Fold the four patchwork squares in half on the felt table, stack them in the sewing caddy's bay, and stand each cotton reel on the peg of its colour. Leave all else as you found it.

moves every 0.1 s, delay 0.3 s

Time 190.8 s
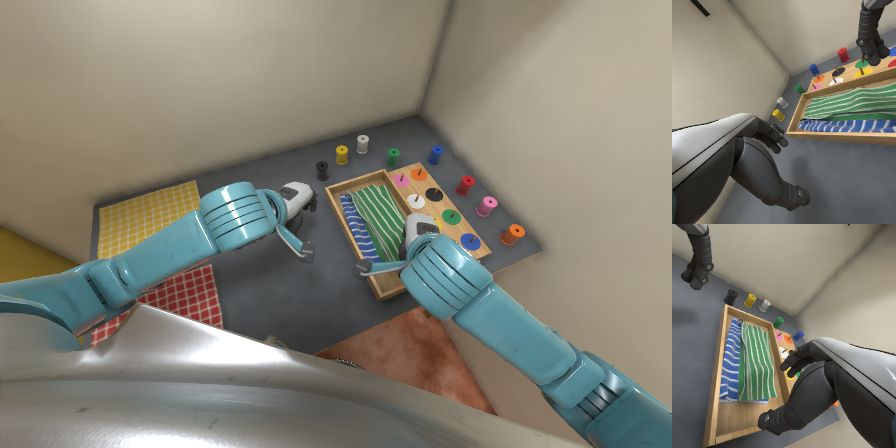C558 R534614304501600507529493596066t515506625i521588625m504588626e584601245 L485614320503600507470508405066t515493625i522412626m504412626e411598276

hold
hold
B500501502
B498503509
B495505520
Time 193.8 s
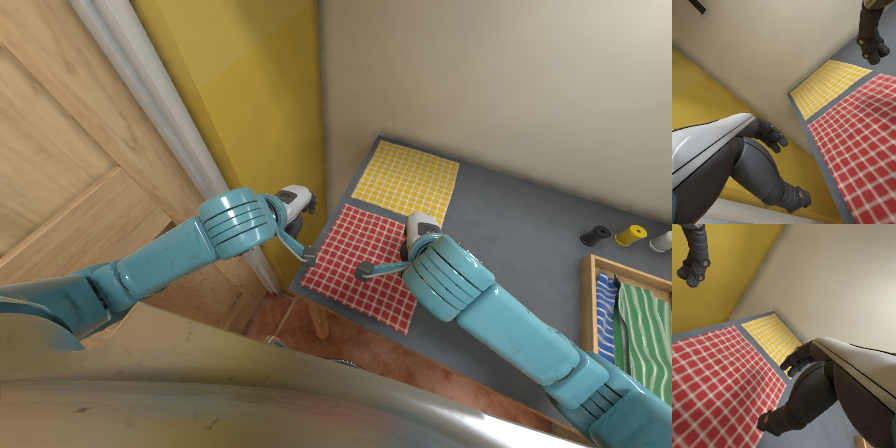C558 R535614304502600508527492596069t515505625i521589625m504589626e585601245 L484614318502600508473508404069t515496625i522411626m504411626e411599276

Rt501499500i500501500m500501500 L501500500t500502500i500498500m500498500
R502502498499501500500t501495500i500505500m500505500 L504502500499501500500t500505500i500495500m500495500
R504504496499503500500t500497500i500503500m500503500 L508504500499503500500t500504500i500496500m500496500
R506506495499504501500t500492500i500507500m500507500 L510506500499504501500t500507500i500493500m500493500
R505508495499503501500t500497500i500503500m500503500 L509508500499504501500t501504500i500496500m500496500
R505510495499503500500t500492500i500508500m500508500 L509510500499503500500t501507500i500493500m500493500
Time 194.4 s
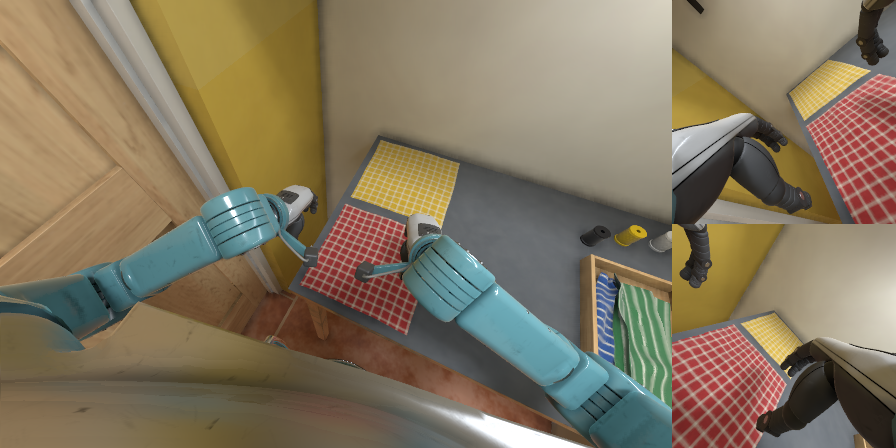C558 R535615303502600507528493596074t515503625i521591626m504591626e585601245 L485614318503600507472507404075t515498625i522408626m504408626e412599276

R505511495499503500500t500497500i500503500m500504500 L509512500499503500500t500504500i499496500m500496500
R505513496499503500500t500493499i500506500m500507500 L508513501499503501500t500505499i499495499m500494499
R505515496499503500500t500497499 L508514501499503501500t500503499i500497499
R504516497499503501500t500495499i500505499m501505500 L507515501499503500500t500504499i500496499m500495500
R504516496499503501500t500497499 L507517501499503500500t500502499m500498500
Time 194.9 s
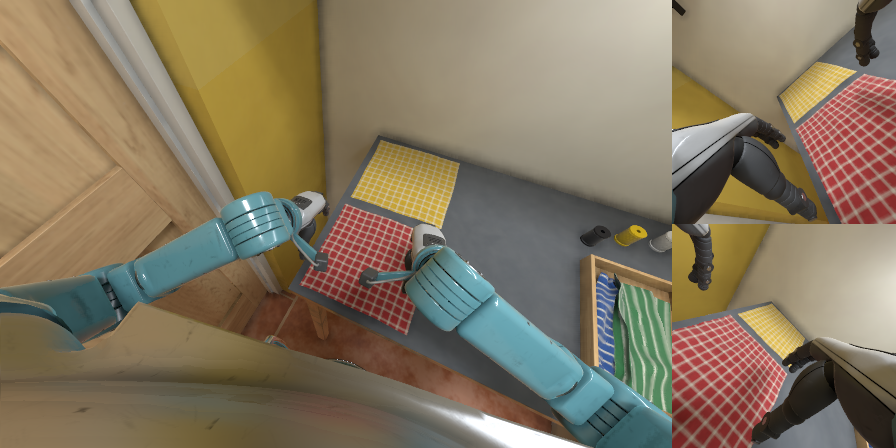C558 R538619301502600505534495594090t515494625i522599626m504599626e586602241 L490619318502600505466505406092t515507625i521400626m504400626e415600276

R504517497499503500500t500497499i499502499m500503499 L507518501499503500500t500503499i500498499m500497500
R504519497499503500500 L507518501499502500500t500501500i500499500m500499500
R504519497i500501500 L506518501499502500500t500501500m500498500
R504519497499502500500m500501500e505500492 L506520501500503500500
R503522498499502500500e504500493 L505523501500503500500
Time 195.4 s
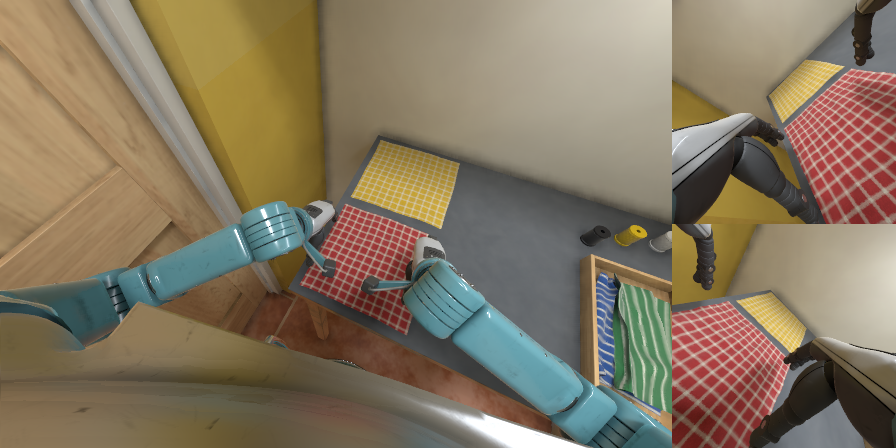C558 R540628299502600503539497592096t515489623i521604625m504605625e587604236 L494628318501600503461503408096t515511623i521395624m504395625e416601275

R503524498499502501500 L504525501499502500500
R502520498500502501500 L503520501
R501514499 L501513500
R500509500 L500508500
R500506500 L500506500
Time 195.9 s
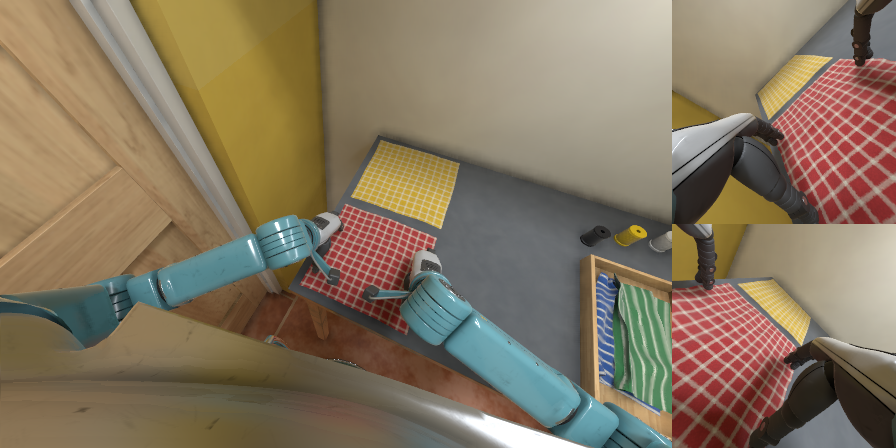C558 R542639297501600501542499591096t515488623i521606624m504607625e589604231 L497640319501600501457502410096t515512623i521394624m504394625e417602273

R500504500 L500505500
R500503500 L500503500
hold
hold
L500500500
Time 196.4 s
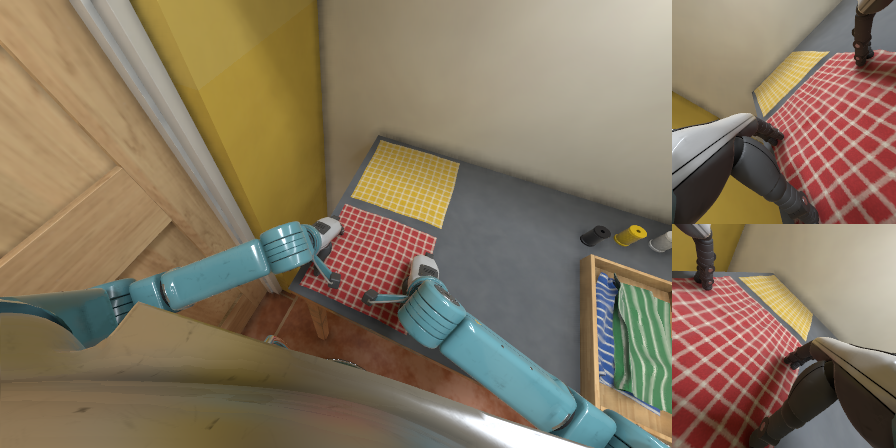C558 R542643297501600502543498590096t515488623i521606624m504607625e589605229 L497643319501600502457502410096t515512623i521394624m504394625e417603272

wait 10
R500501500 L500501500
Rt500501500i500499500m500498500 L500501500501500500500t500499500i500502501
R500501500 Lm500502500
R499501499t500503501i500497501m500496500 L499500499t500497501i500503501m500503500
R499500498 L499500498t500494502
R499500498t500504501i500496501m500497500 L499500498t500487503i500506501m500504500
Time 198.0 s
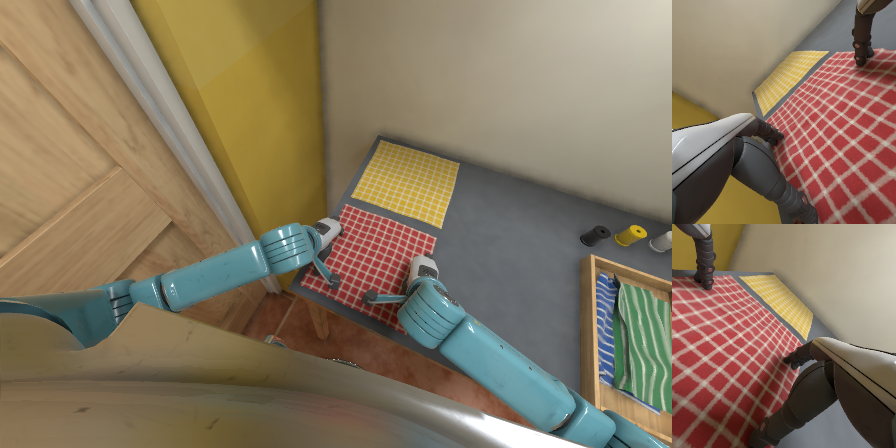C558 R542644298501600502543498590096t515489623i521605624m504606625e589605229 L497644319501600502457502410096t515512623i521395624m504394625e417603271

R499500498t500506501i500496501m500499500 L499501498t500497501i500501500m500501500
R499501498t500510502i500494502m500498501 L499501498t500490502i500503501m500504501
R499501498t500503500i500499500m500499500 L498501498t500501499i500494498m500503500
R499500498t501510502i500494501m500495501 L498501498t500499499i500497498m500505500
R499501498t501522502i499487501m500492500 L499502498t500499499m500504500
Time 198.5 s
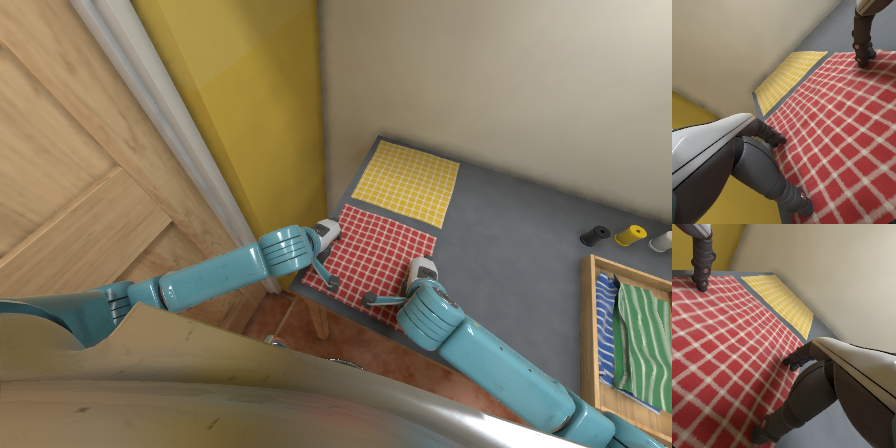C558 R542644297500600502543498590092t515494624i521600626m504602625e589605229 L496643318501600502457503410089t515505625i521404627m504398625e416603271

R499501498t502536500i499480501m500487500 L499501498t500497500i500501499m500505500
R499502497t502537498i499481500m500488500 L499501497t500496501i500497499m500502500
R500503498500500499500t502530496i500486498m500491500 L499501498t501481501i500504501m500506500
R500503498t503535487i500476491m500476497 L499501498t502467498i500514501m500510499e497498502
R499503496t502525488i500475490m500474496 L499501498t502461496i500519501m500513499
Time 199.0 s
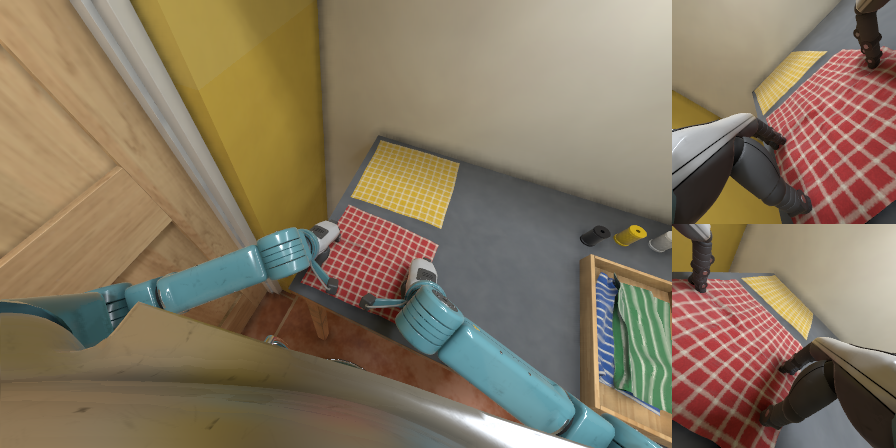C558 R541643296500600502543498590055t515515627i520579629m504591626e588605228 L496644317501600502457502410081t515502625i521406628m504404625e416603270

R498502497t500506496i500489495m500483498 L499502499t502466494i500518499m500512499
R499500498t498475506i501515502m500509502 L499502498t502478492i500518494m500516498
Rt498459506i501528501m500521503 Lt500494497i500512495
Rt498460505i501529501m500521502 Lt500498500i500511496m500516499
R500501500t499473501i500521500m500515500 Lt498523506i501494501m500500502
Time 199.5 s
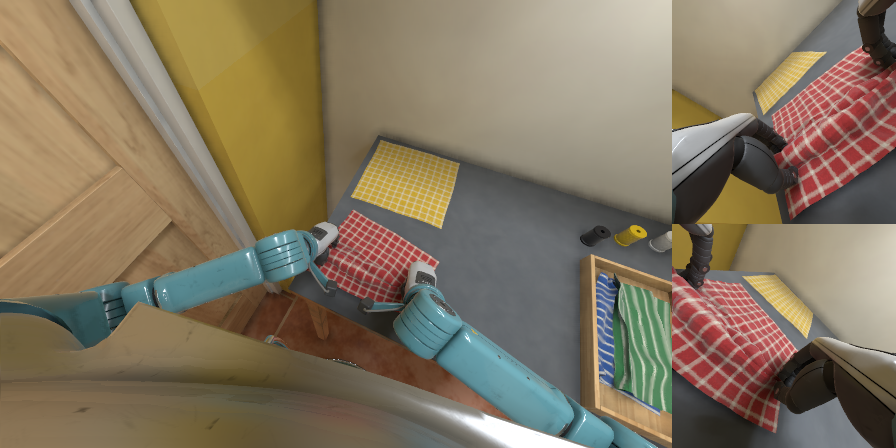C558 R541644294501600502543498590001t517546618i520561624m504564623e588605227 L495643316501600503458503410026t517462621i521423628m504419624e415602270

Rt500481499i500507500 Lt498527505i501487501m500491502
Rt500487499i500501500 Lt499530504i500481502m500483502
Rt500490498 Lt499527501i500481501m500482501
Rt500503500i500497500m500497500 Lt500498500i500505500m500505500
R500500501501500500500t500509501i500497500m500497500 L500501500t500491500
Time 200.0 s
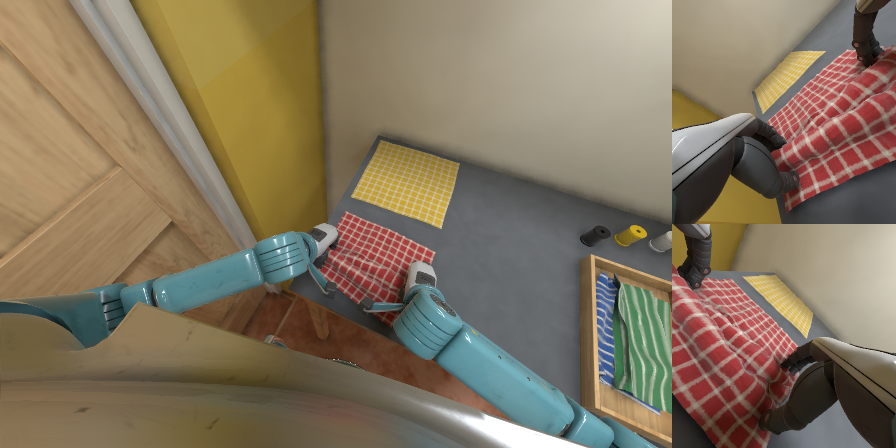C558 R540643294501600502543498590070t515505625i521591626m504589626e588605227 L495644316501600503457503410028t516472623i521429625m504428625e414602270

Rt501525500i499488500m500492499 L501501501t500490500i500509500
Rt502539496i499478498m500488498 Li500504500m500504500
Rt503537494i499479497m500488498 L500502501t500501500i500498500m500498500
Rt500488500i501509500m500505501
Rt499478502i501514501m500506501 L499502499t501503500i500496500m500495500
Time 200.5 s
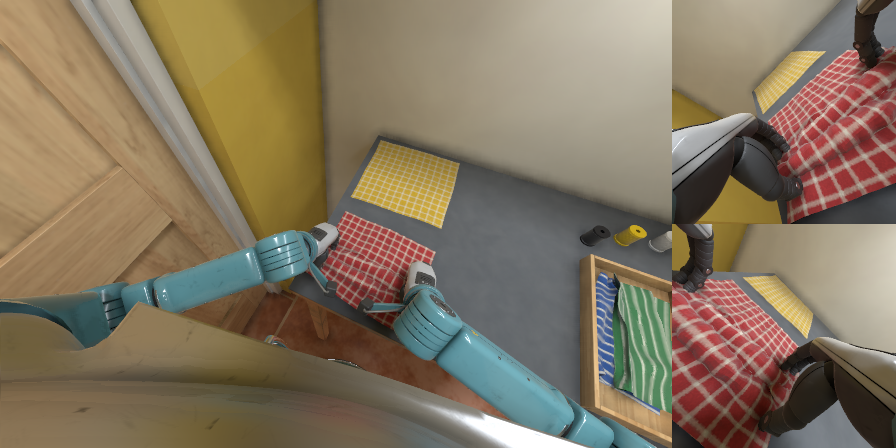C558 R540643294501600502543498590059t515510625i521583626m504585625e588606227 L495643316501600502457502410040t515481625i521425626m504427625e415602270

R500500500t499472502i501518501m500511501 Lt501504500i500497500
R499501498t499493500i500499500m500497500 Lt500506500i500496500m500496500
Rt500492500i500501500m500501500 L499502498t500508500i500496500m500496500
Rt500492500i500502500m500502500 Lt500508500
R499501499t500487500i500507500m500507500 Lt501511499i500495500m500495500
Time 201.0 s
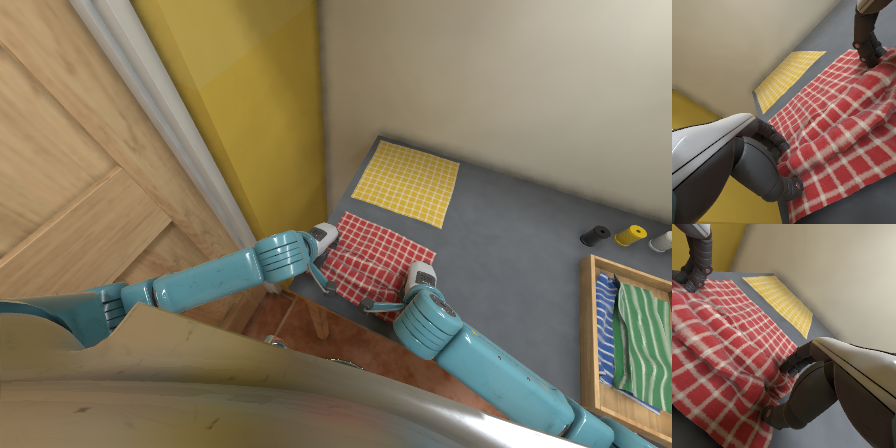C558 R541643294501600503543497590059t515511624i521586625m504586625e588605227 L495643316501600502458503410045t515482624i521422626m504422625e414602270

R499501498t500492500i500503500m500503500 L499501498i500497500m500497500
Rt500490500i500505500m500504500 L499501498501500500500t501512499i500495500m500495500
Rt500492500i500504500m500503500 Li500496500
R500501499m500504500 L500501499t500510500i500494500m500494500
R499501498t500496499i500503500m500503500 Li500495500m500495500
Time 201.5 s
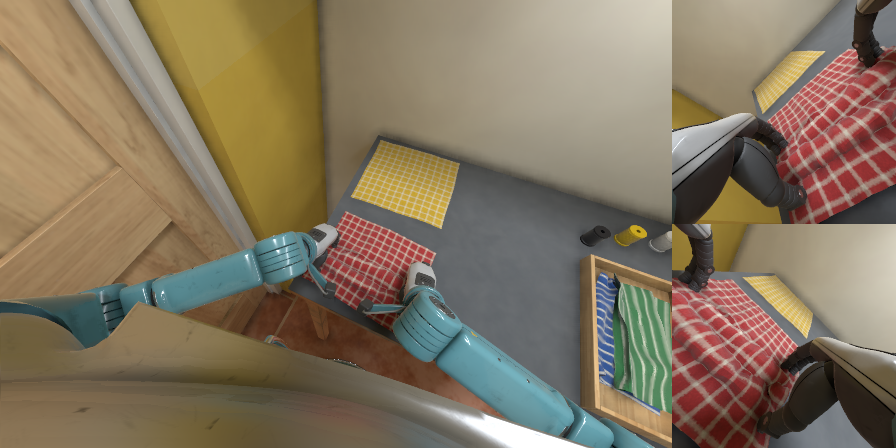C558 R540643294501600502543497590071t515502624i521588625m504589625e588606227 L495644315501600502457502410061t516492624i521417626m504417625e414602270

L499501499t500508500i500495500m500494500
Ri500502500m500502500 L499501498t500507500i500495500m500495500
R499500499t500498500 Lt500507500i500495500m501495500
Rt500498500i500502500m500502500 Lt500507499i500495500m501495500
R499500499 L500501499t500506499i500496500m500495500
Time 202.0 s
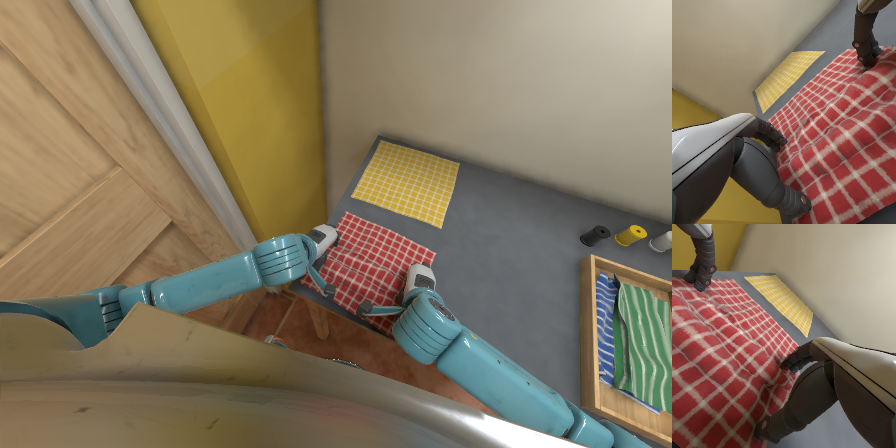C558 R540644293501600502543497590082t515496624i521594625m504593625e588606226 L495644315501600503457503410079t515503624i521409626m504409626e414602269

R500500499t500500501 Lt500507499i500494500m500494500
Rt500501500 L499500499t500505499
Rt500502500 L499500499t500505498i500495499m500495499
R500501500t500502500 L499500499501500499500t500502499m500496500
Rt500502500 Lt500498501m500497500
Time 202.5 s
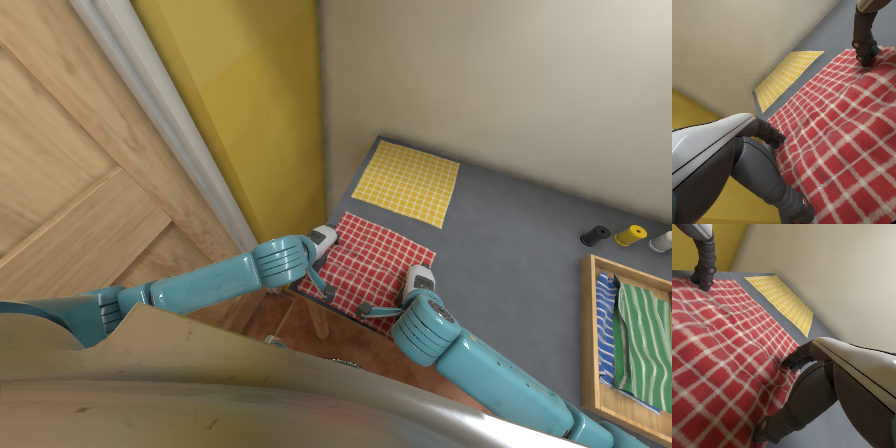C558 R540643293501600503543497590086t515494624i521596626m504595625e588606226 L495644314501600503457503410096t515512623i522400626m504401626e414602269

Rt500503501 Lt500496502
Lt500495502
Rt500503501
Lt500495501
Rt500504500 Lt500496501
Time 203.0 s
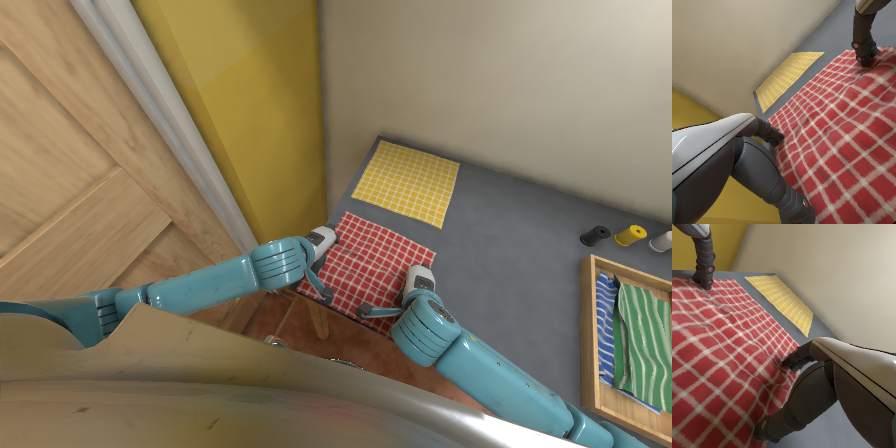C558 R540644292501600502543497590085t515496624i521596626m504595625e588606226 L494644314502600504457504410096t515514622i522396625m504396625e413602268

R500498500 L501497500t500496501
R500494500t500503500i500498500m500499500 L501494501t500495502i499503501m500502500
R501492501t500502500m500498500 L501492502t500498501m500503500
R501491502t500507501i500494501m500496500e503498506 L501492502500501500500t500497500i500504500m500502500
R501493502t500502500i500497500 L502493502t500499500i500502500m500499500
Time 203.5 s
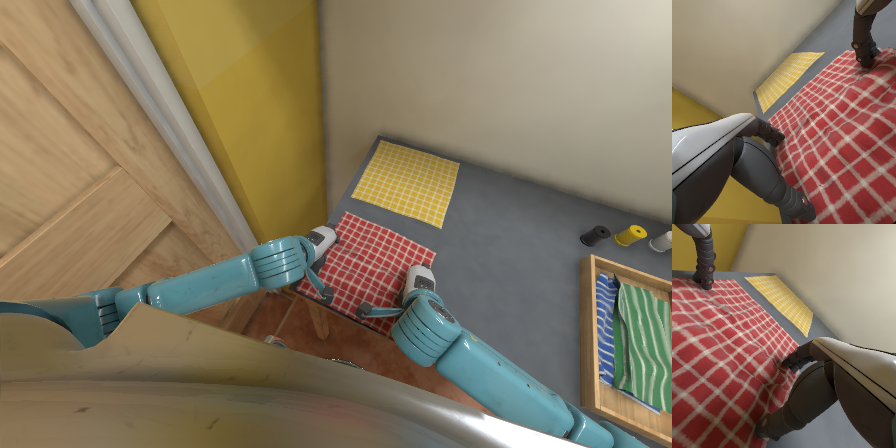C558 R540643292501600502543498590081t515499624i521596626m504595625e588606226 L494643314502600504457504410096t515509624i522396625m504396625e413602268

R502496502t500509500i500495500m500497500 L502495503t500493501i500504501m500502500
R502498502t500498499i500502499 L502497503t499500500i500501500m500502500
R502498502500501500500t500502499i500497499m500496500 L502498503499501500500t500497500i500504500m500505500
R501499502t500506500i500495500m500496500 L502499503t500498499i500502499m500505500
R501499502t500502500i500498500m500499500 L502500503i500503499m500507500
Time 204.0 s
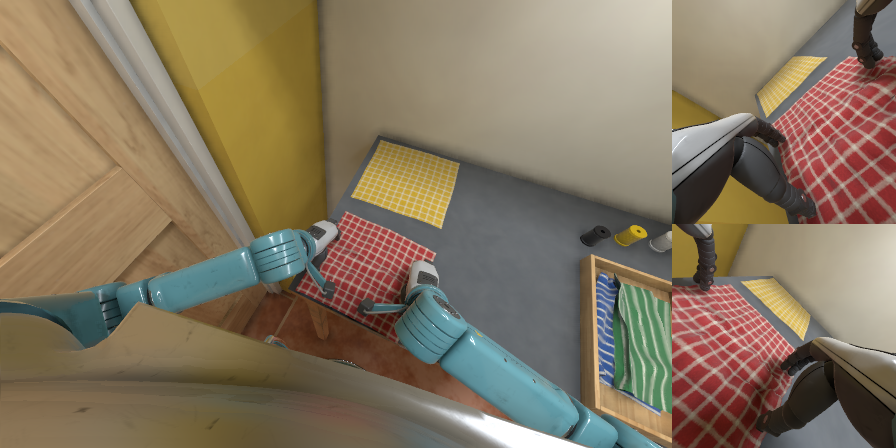C558 R540640293501600503543497590070t515505625i521589626m504591625e588605228 L495639315502600504457504410088t515503625i521402626m504399625e414602270

R501500502t500503500i500497500m500499500 L502500503t500497500i500503500
R502500502t500510500i500492500m500496500 L502500503t500496500i500505500m500505500
R502500502499501500500t500502500i500496500 L502500503t500495500i500505500m500505500
R502500502t500509500i500494500m500496500 L502500503500501501500t500494500i500504500m500505500
Rt500499500i500499500m500499500 L502500503i500505500m500505500
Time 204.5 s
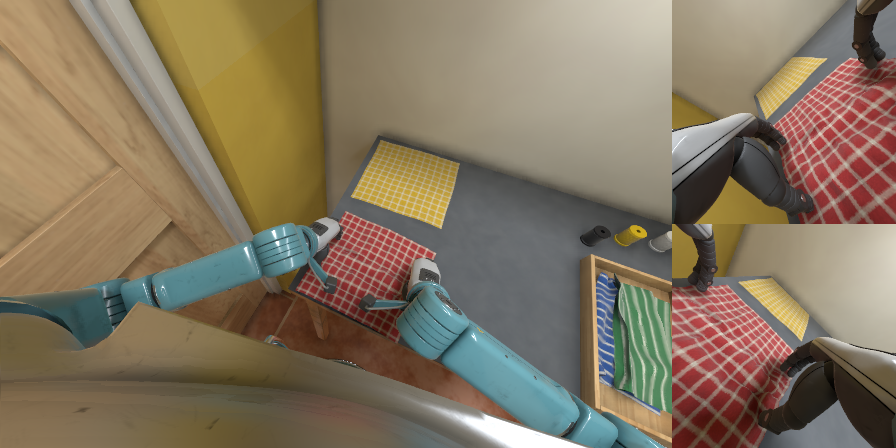C558 R541639294501600503544497590064t515508624i521586625m504588625e588605228 L496639317502600503456503410079t515500625i521407625m504407625e415602272

R501500502t500502500i500498500m500499500 L502500502t500496500i500505500m500505500
R502500502500501500500t500510498i500492499m500495499 L502500502t500496500i500505500m500505500
R502500502t500502500i500497500m500496500 L502500503499501500500t500494500i500505500m500505500
R501500502m500495500 L502500503t500496500i500505500m500505500
R501500502t500500501i500499500m500500501 L502500503t500495500i500505500m500505500
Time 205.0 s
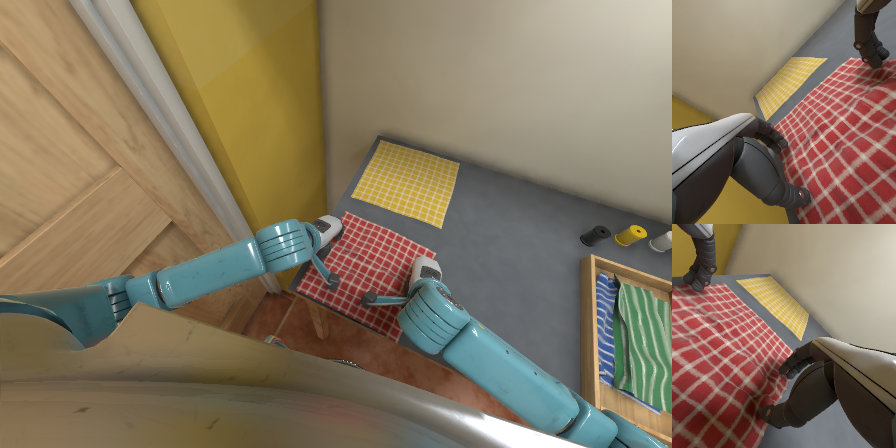C558 R542639295501600502545498589052t515515624i521580625m504584625e588605229 L497639318501600503455503411064t515493625i521414625m504414625e416602273

R501501502t501510499i500493500m500498500 L502501503i500505500m500505500
R502501502500501500500t500503500i500496500m500496500 L502501503t500494500i500505500m500505500
R502502502m500495500 L502502503t500496500i500505500m500505500
R501503501i500501500m500495500 L502503502500501500500t500496500i500505500m500505500
R501505500 L501504501t500496500
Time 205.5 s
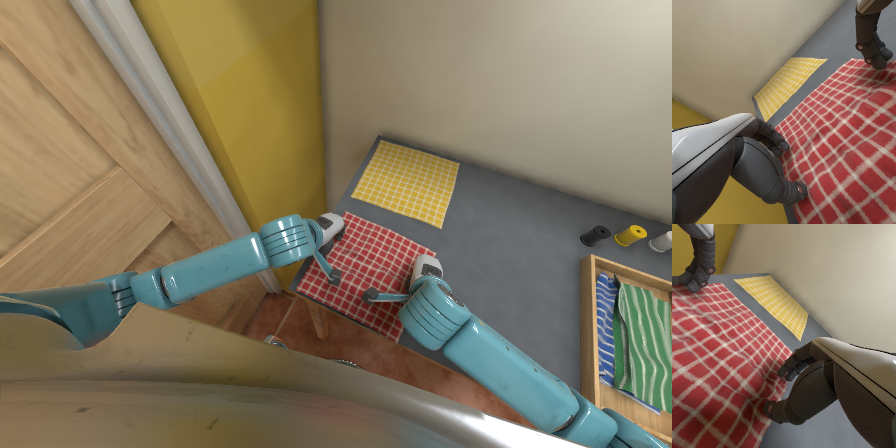C558 R542639296501600502546498589038t516523624i521572625m504579625e588605229 L498639319501600502454502411050t515487625i521422625m504422625e417602274

R501506500 L500505501t500498500m500501500
R500506500 L500506500t500490498i500507499m500504499
R500506500 L500506500t500499500i501500500m499500500
R500505500 L500505500t500499500i500499500
R500503500 L500504500m500498500
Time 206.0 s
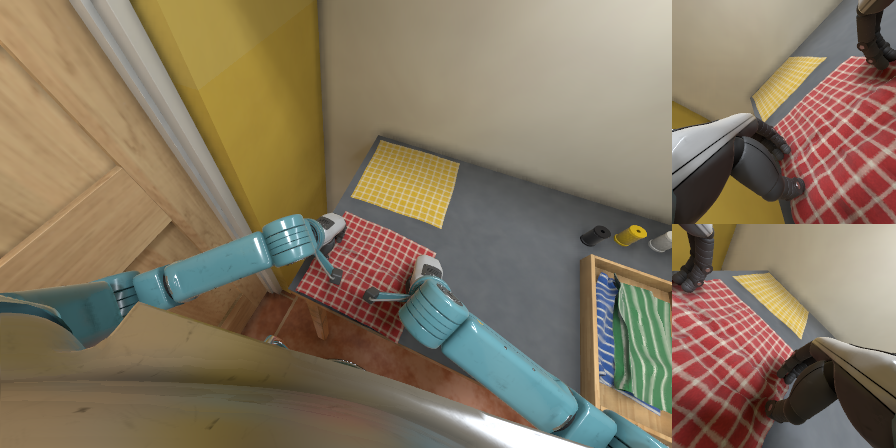C558 R543641297501600501546498589037t515521624i521572625m504573625e588605229 L499641320500600502454502411039t515481625i521427625m504427625e418602274

R500502500 L500503500
hold
L500501500
hold
hold
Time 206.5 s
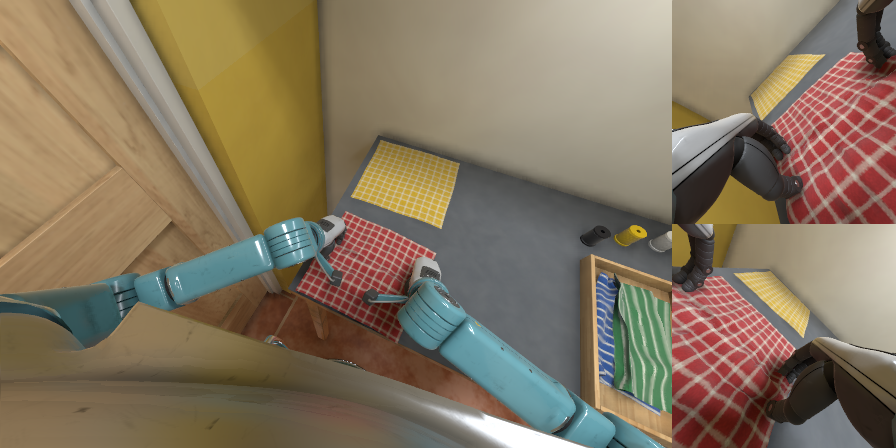C558 R543643297501600502546498589037t515521624i521572625m504573625e588605228 L499643320501600502454502411037t515479624i521428625m504427625e418602274

R500501500t500501500 Lt500499500
Rt500508499i500496500m500498500 Lt500493499i500504500m500502500
R500501500501500500500t500502500i500499500 L500501500501500499500t501481496i500511498m500506499
Rt500505499i500497500 Lt503470490i500519494m500510497
Rt502518495i500489497m500494498 Lt503468487i499521492m500512496
Rt501500500i500499500m500499500 Lt499512503i500494502m500500501
Rt501510498i500494499m500496499
Rt499493502i500503501m500500501 Lt499519507i501492504m500496503
Rt499499500i500500501 Li501498501
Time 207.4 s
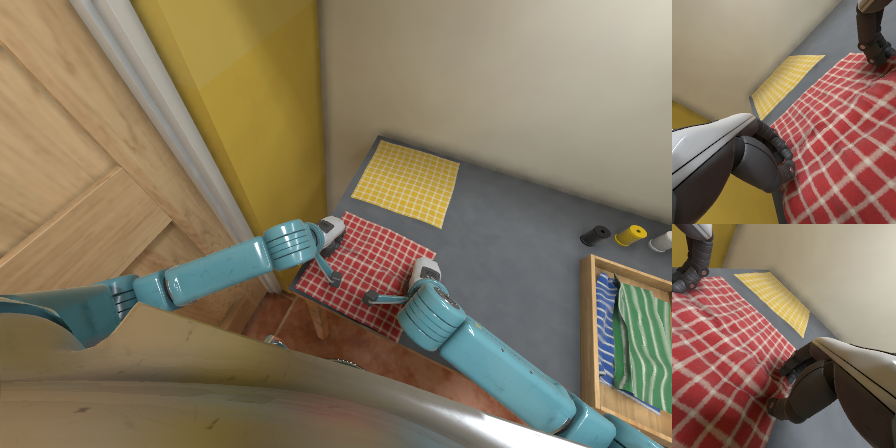C558 R543643297501600502546497589026t515528623i521568625m504570625e589605228 L499644320501600502454503411000t517453617i521444621m504436622e418603273

Rt500509498i500494499m500496500
Rt499498501i500501500m500500501
Rt501508498i500495498m500497499 Lt500503501
Rt499492502i500504501m500500501
Rt500497501i500501501m500497500 Lt500500501i500502500m500502500
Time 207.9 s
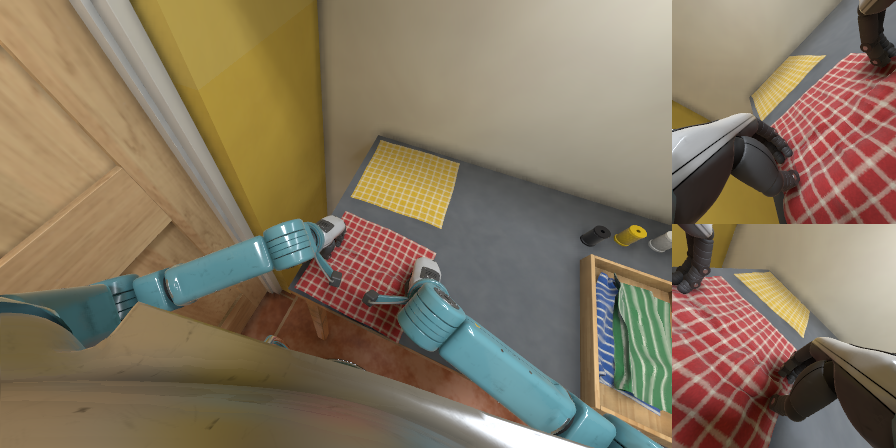C558 R543644297501600502546497589019t516532623i521565625m504567625e588605228 L499643320501600503454503411022t515471624i521434625m504434625e418602273

Rt500499501i500501501m500499500 Lt500497500i500501500m500501500
Rt501513497i499492498m500495498 Lt501490497i499505498m500503499
Rt502523492i499485495m500493497 Lt500500499i500501500m500502500
Rt501516495i499490497m500494498 L500501500t500499500i500501500m500502500
Rt499490503i501506502m500503501 Lt499501501i500498501m500500501
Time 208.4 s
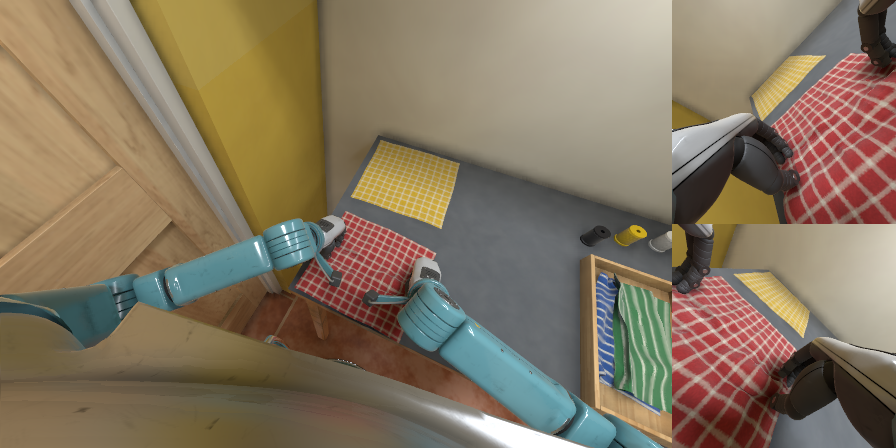C558 R543643297501600503546497589017t515532623i521564625m504564625e588605228 L499643320501600502454503411020t515470625i521436625m504435625e418602273

Rt500497502i500501501m500502502 Lt501488497i500507498m500503499
Rt501504499i500496499m500499501 Lt502475490i499516494m500508496
Rt502514495i500490497m500495499 Lt503474489i499517494m500509496
Rt499494502i501503502m500500501 Lt502480490i499513495m500508497
Rt499495502i500503502m500501501 Lt500513505i501494503m500496503
